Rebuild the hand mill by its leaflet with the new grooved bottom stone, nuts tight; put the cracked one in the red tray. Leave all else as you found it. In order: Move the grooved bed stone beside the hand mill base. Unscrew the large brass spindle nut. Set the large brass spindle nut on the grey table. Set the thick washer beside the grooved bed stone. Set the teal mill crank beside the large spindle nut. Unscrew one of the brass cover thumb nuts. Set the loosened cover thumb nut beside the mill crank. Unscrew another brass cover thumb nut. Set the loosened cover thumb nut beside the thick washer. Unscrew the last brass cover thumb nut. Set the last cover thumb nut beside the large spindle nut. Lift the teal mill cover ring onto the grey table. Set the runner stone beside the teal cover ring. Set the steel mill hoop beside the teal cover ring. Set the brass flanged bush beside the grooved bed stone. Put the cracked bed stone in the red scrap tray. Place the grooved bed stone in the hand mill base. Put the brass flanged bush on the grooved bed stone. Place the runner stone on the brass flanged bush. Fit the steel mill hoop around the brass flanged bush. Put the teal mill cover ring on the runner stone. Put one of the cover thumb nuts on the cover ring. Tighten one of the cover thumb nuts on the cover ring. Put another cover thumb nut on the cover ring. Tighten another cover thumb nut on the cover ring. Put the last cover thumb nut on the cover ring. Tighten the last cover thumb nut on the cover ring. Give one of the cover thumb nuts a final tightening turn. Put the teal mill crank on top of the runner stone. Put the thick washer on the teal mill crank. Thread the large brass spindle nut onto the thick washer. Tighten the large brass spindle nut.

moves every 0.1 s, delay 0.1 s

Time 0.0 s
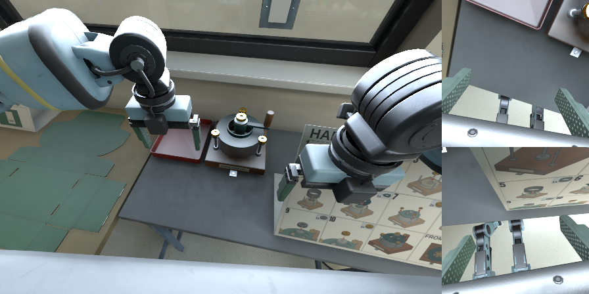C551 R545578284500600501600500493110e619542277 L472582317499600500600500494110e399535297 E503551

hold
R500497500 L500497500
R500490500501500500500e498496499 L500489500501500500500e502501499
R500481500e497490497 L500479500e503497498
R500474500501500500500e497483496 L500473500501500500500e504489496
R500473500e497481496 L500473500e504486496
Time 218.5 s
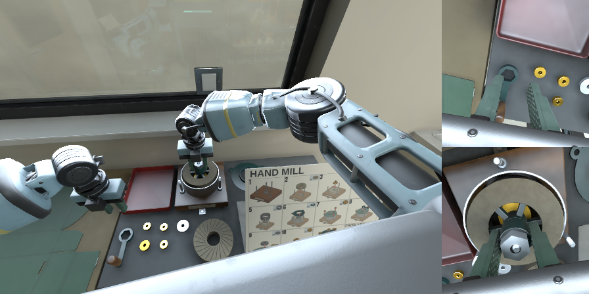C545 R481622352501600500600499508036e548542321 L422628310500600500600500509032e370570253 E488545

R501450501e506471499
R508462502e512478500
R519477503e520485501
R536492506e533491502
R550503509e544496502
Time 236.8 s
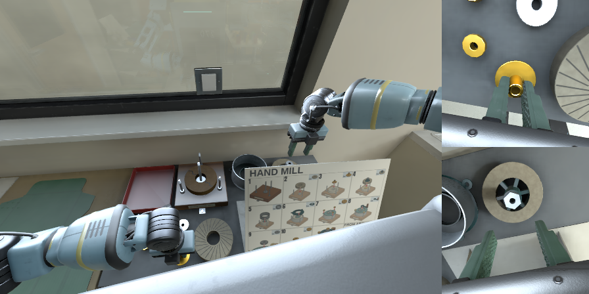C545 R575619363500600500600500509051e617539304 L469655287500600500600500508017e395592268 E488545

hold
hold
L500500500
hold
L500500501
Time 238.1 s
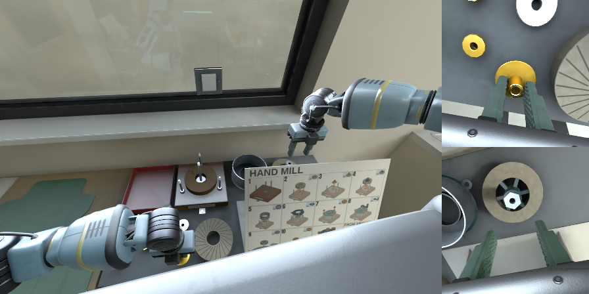C545 R575619363500600500600500509051e617539304 L469655287500600500600500508033e395592267 E488545

hold
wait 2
L500492500
L500483502500502500503
L501478511498513501500
L502478521495527503500
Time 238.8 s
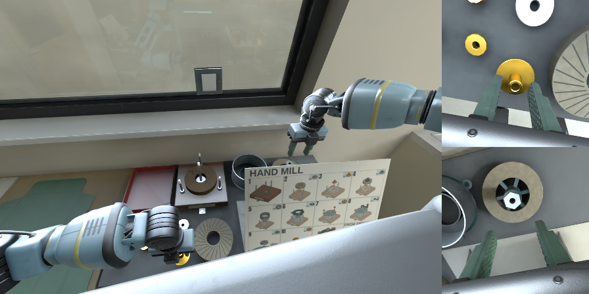C545 R575619363500600500600500509051e617539304 L469650287500600500600500505036e396589270 E488545

L503481530493537504500
L504484535492542506505
L504487537493544507500
L503489537495544508500
L503490539496544509500e530474525
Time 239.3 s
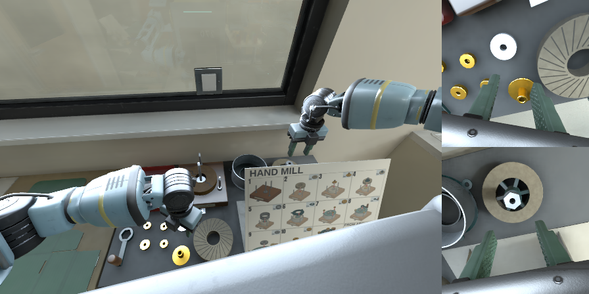C545 R575619363500600500600500509051e617539304 L471641305487599492578505438041e408577285 E488545

L503490540498544510505e530474522
L503491541500544510500e528476517
L504492540501544509503e523479513
L504493541503544509500e519481510
L504496541504543509500e515484508
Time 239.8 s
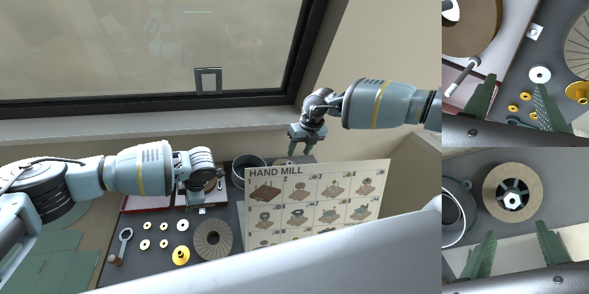C545 R575619363500600500600500509051e617539304 L473637326469594509506512401049e422565294 E488545

L505498535504535507500
L504501526504526505500
L502501514503514502500
hold
L500500500500501500500
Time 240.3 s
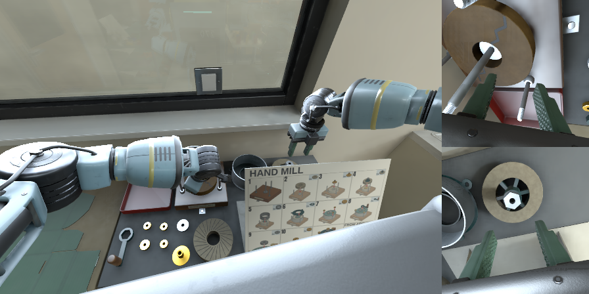C545 R575619363500600500600500509051e617539304 L475636340469590530458516410049e425561295 E488545

hold
hold
L502511502
L504520505
L503520504
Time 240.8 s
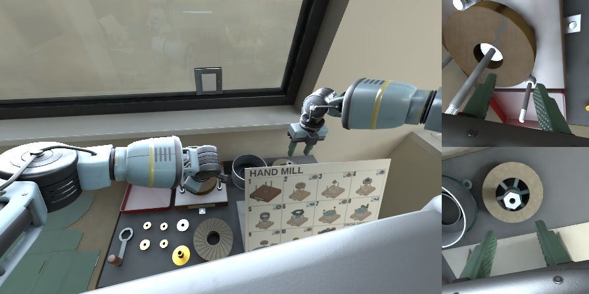C545 R575619363500600500600500509051e617539304 L475639341469590530458515411049e427564295 E488545

L501514502
L501512500
L500510500
L500506500
hold
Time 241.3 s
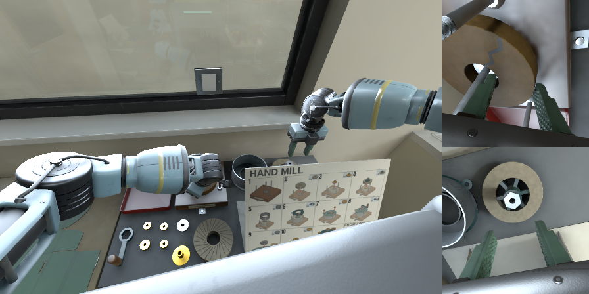C545 R575619363500600500600500509051e617539304 L476646342469590530458516411049e429567294 E488545

hold
hold
L500500500500500500482
hold
hold
hold
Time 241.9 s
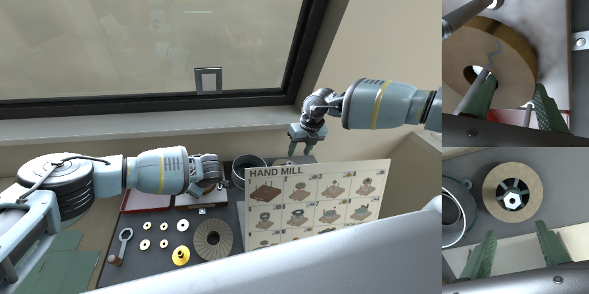C545 R575619363500600500600500509051e617539304 L476646342469590530458515411047e429567294 E488545

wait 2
L500494499
L499487499
L498475498
L499466497
L500455498e490473503
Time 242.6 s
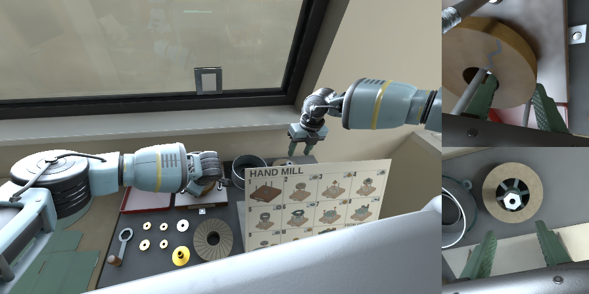C545 R575619363500600500600500509051e617539303 L475640340469590529458515410045e426563295 E488545

L500450499e491470503
L501448500e492470502
L499452500e492473501
L488464500501501500500e484479498
L475478499501503500500e473486493
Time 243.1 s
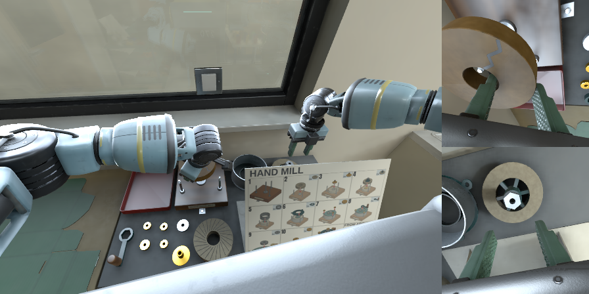C545 R575619363500600500600500509051e617539304 L474615340469590530458515411045e420549296 E488545

L459496497500506500500e460494488
L448509497500508500500e452499482
L443521495499508501500e451505478
L444522496500507501500e455506475
L447528495500507501500e460509475
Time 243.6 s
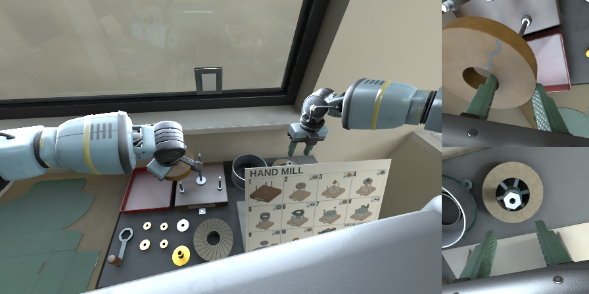C545 R575619363500600500600500509051e617539304 L450619338472591531447513416045e397549286 E488545

L449532496500507501500e465511475
L454537496500506500500e472514477
L461537497501505500500e479515480
L474535497501504500500e489516488
L486529498e497514494
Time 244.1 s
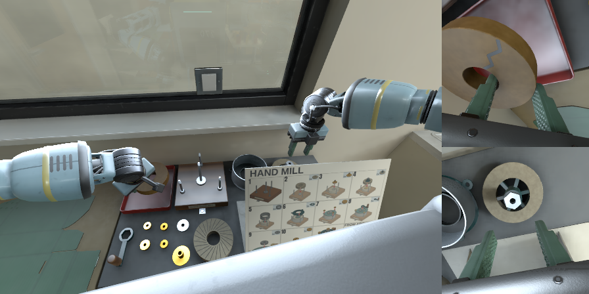C545 R575619363500600500600500509051e617539304 L425638336475591533437511423045e384557275 E488545

L496514500
hold
hold
L501498499
L501499500
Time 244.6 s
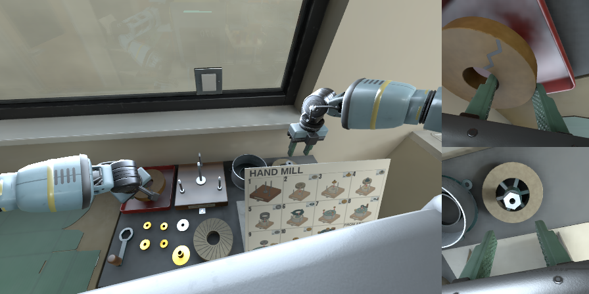C545 R575619363500600500600500508051e617539304 L423645336475591533436511424045e384559275 E488545

L500502503
L500507505501501499500
L500513504
L501517501
L500514500
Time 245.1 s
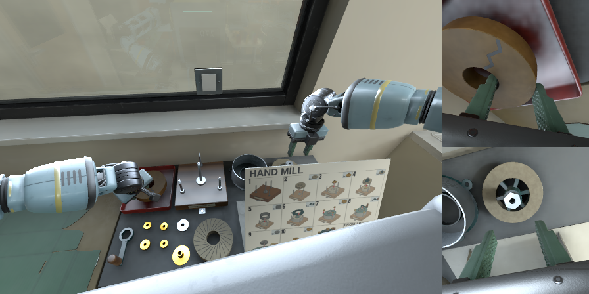C545 R575620363500600500600500509051e617539304 L423651338476591533436511424045e386563276 E488545

L501509500
L501506500
L501505500
L500505500
hold
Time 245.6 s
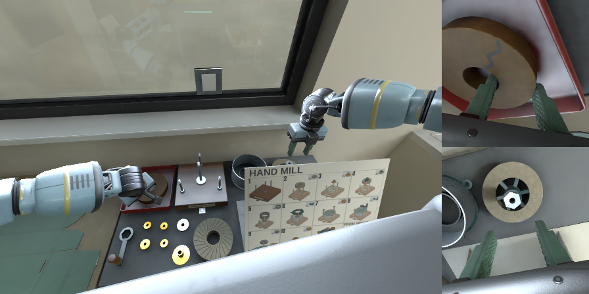C545 R575620363500600500600500508051e616539304 L423654339475591533436510424045e387564277 E488545

L500505499502500499500
hold
hold
L500498500501500500500
hold
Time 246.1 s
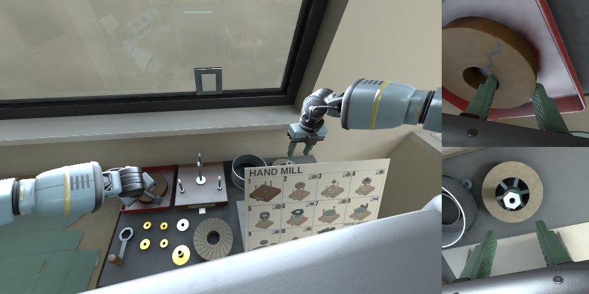C545 R575620363500600500600500509051e616539304 L423654338475591533436510424045e387564277 E488545

hold
hold
L500498499
hold
hold
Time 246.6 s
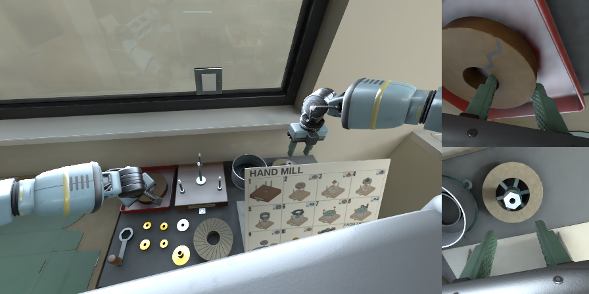C545 R575619363500600500600500509051e617539304 L423654338475591534436510424045e387564276 E488545

L501498500
L501498500501500500511
L501500500500500500500
hold
hold
hold
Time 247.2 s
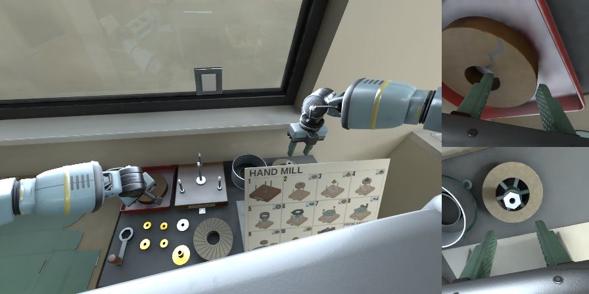C545 R575620363500600500600500509051e617539304 L423654338475591533436510424056e387564277 E488545

hold
L500492500500500499500
L503485498
L515481489501498499500
L530482478501496499500
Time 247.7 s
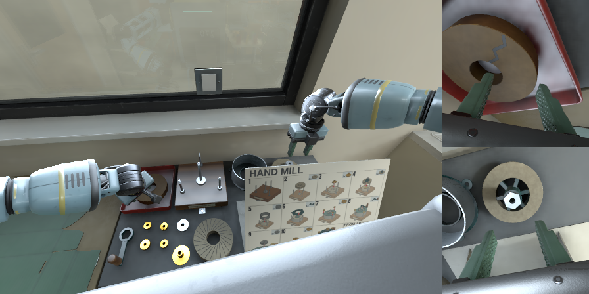C545 R575619363500600500600500509051e617539304 L426649336476591534437511423056e386562276 E488545

L542486469501495500500
L547491465501495500500
L549496463500495499500
L550497463500494499503e529512518
L550499463501494500500e535514519
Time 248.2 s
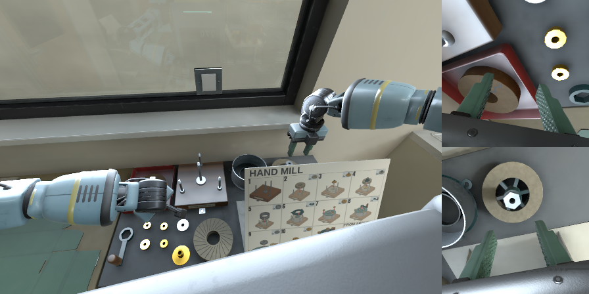C545 R575619363500600500600500509051e617539304 L450644317474591533445513418059e396566282 E488545

L550500463501495500500
L550501464501495499500
L550503463500494499500
L550504462500494500500
L548505464501495500500e554512510
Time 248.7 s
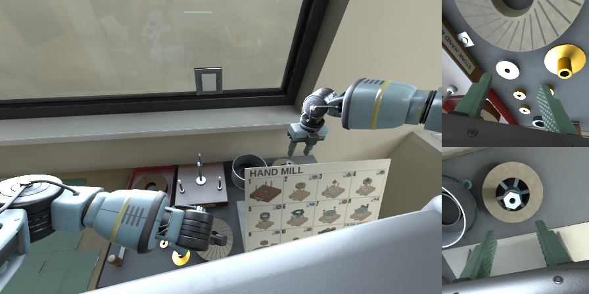C545 R575619363500600500600500509051e617539304 L477644297471590531454515413059e419578288 E488545

L539506471501496500500e548501509
L527507480500497500500e537495507
L514505489e520496504
L504502497500499499500e506498502
hold
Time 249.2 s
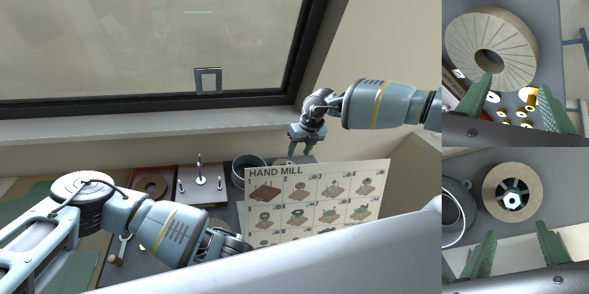C545 R575619363500600500600500509051e617539304 L489647288469590531458516411059e435577291 E488545

hold
L500507501
L500514502
L500516502
L500514502
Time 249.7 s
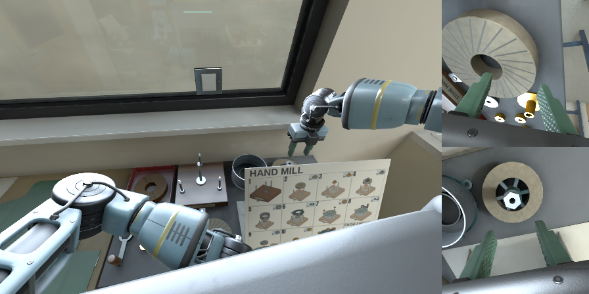C545 R575619363500600500600500509051e617539304 L489651289470590530458516411059e435579291 E488545

L500512500
L500509499
L500504500
hold
hold
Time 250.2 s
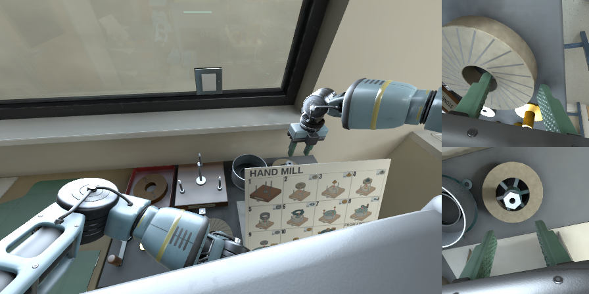C545 R575619363500600500600500509051e617539304 L489655289470590530458516411059e436581290 E488545

hold
L500500500500500501472
hold
hold
hold
hold
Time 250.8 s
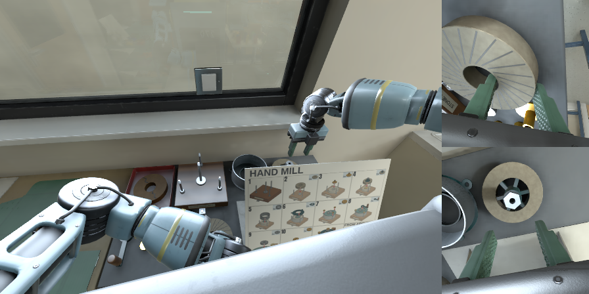C545 R575619363500600500600500509051e617539304 L489655289469590530458515411046e436581290 E488545

hold
L499488501
L498474504
L496457516501500499500
L494447526e488457514
L491446536501500500500e488447514
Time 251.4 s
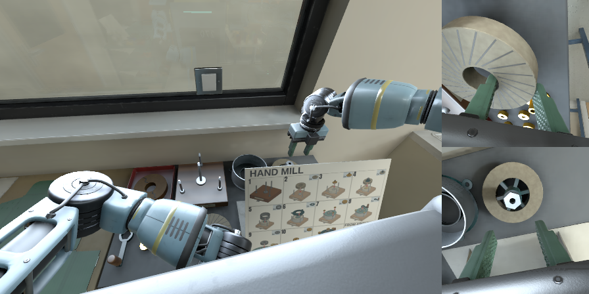C545 R575619363500600500600500509051e617539304 L488643293469591529458514410045e432571294 E488545

L489450543500500501500e486452509
L487455548e483462504
L487459550e484469502
L486462553501500500500e487473500
L485467554e491478500
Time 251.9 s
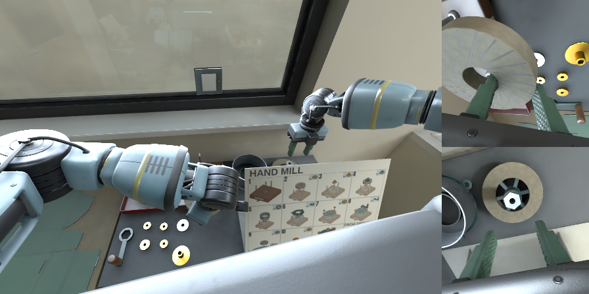C545 R575619363500600500600500509051e617539304 L482619317468591527457512410045e424551296 E488545

L485476553501500501500e496484500
L486489548e501493500
L492507533e504504500
L497526516e505514500
L501541504e505527500
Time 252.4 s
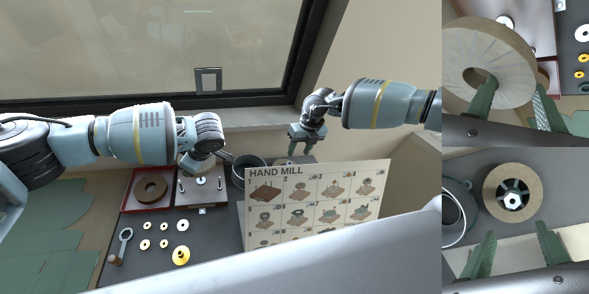C545 R575619363500600500600500508051e617539304 L475615341468591526458511410045e425550296 E488545

L502543501
L502544500
L502542501501500499500
L501533500
L501522499
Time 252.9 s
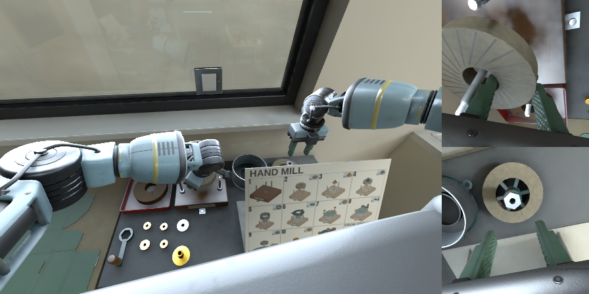C545 R575619363500600500600500509051e617539304 L475638341467591526458510410045e428564295 E488545

L502509499
hold
L501498500
hold
hold
L500500500
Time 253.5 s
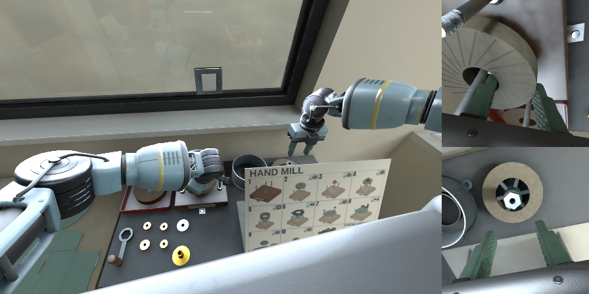C545 R575619363500600500600500509051e617539304 L476643341468591526457511410045e429566294 E488545

L501502501501500501500
L502503501500500501500
L502502501
L501502501501500500500
L501502500
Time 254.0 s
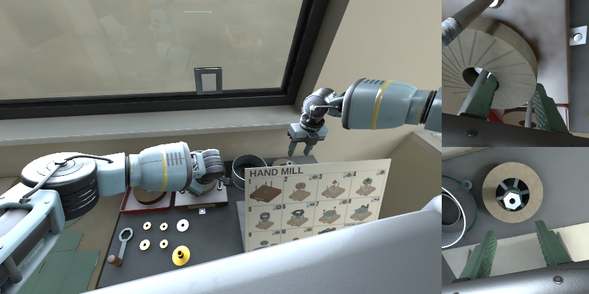C545 R575619363500600500600500509051e617539304 L476645342467591525457509410045e431568294 E488545

L501502500
L500502500
hold
L500502500
hold
L500498500
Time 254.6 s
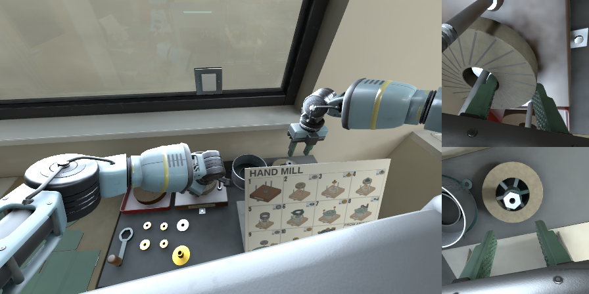C545 R575619363500600500600500509051e617539304 L476646342467591525457509410045e431568294 E488545

hold
hold
hold
hold
hold
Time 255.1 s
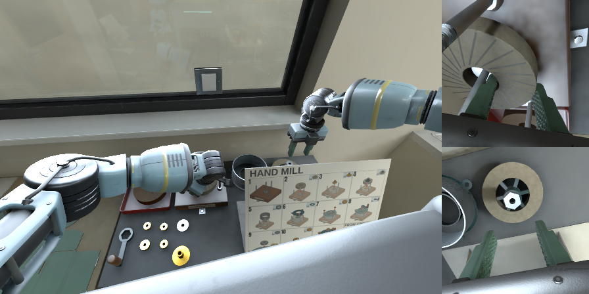C545 R575619363500600500600500509051e617539304 L476646342467591525457510410045e431568294 E488545

L500500501500500500510
L500500501500500500504
hold
hold
hold
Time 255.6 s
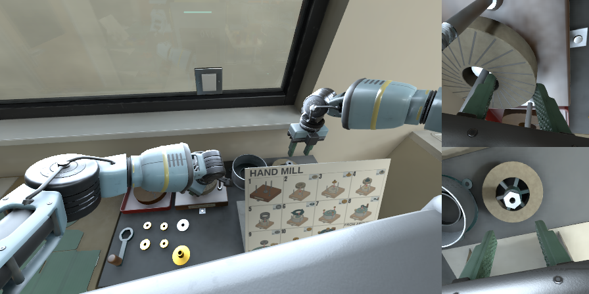C545 R575619363500600500600500509051e617539304 L476646342467591525457509410049e431568294 E488545

hold
L500494501
L500486500
L499480497
L498478493500498500500
L496483483498487498500
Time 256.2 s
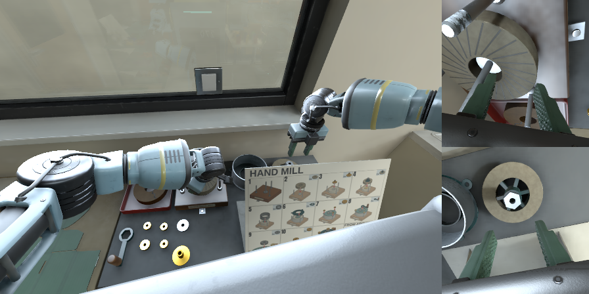C545 R575619363500600500600500509051e617539304 L475640341467591525458510410049e428564295 E488545

L495488474497475495496
L495496464497465493500
L495500459498459492493e482512493
L496504457499457491500e478515490
L496505458500456490500e474519486
